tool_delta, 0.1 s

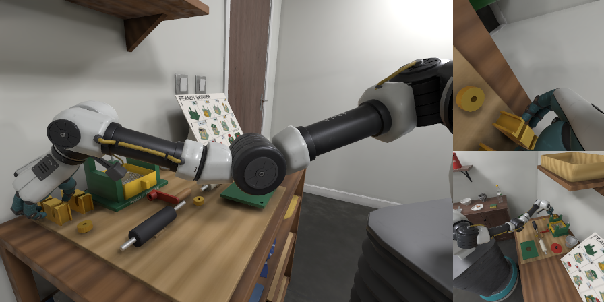R -371 254 409, -38 78 50, -58 22 -78, 36, tips 15 21 125, 24 72 125, 6 72 126, -10 40 66, -22 39 59. Base. Camera 303, 1 29 96, 100 -2 0

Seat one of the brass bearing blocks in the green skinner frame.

R500500503500500500499t500500500i500500500m500500500r500500500l500500500 B500500500
